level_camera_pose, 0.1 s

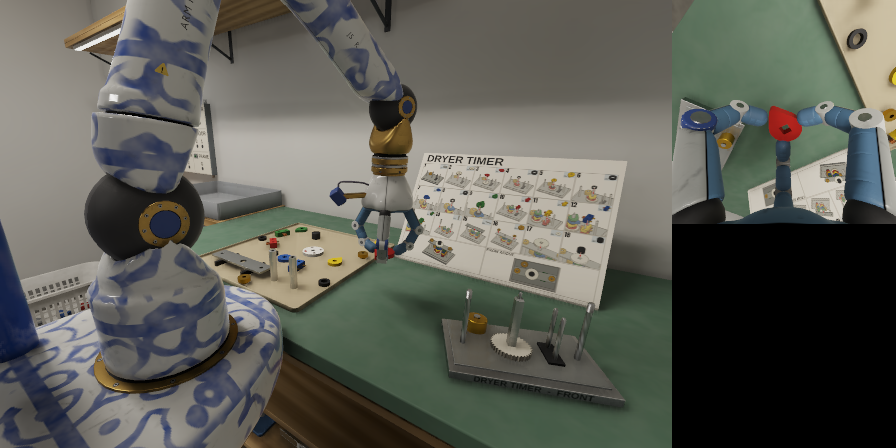R 87 215 518, -1 100 1, 23 -1 97, 36, tips 0 -28 132, 22 11 132, -23 12 132. Base. Camera 320, 0 29 96, 100 0 0
R522554380499600501523499597036t500500500i500500500m500500500 B500500500

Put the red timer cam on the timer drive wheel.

R531552372500600502545499589034t500500501i498500499m502500499
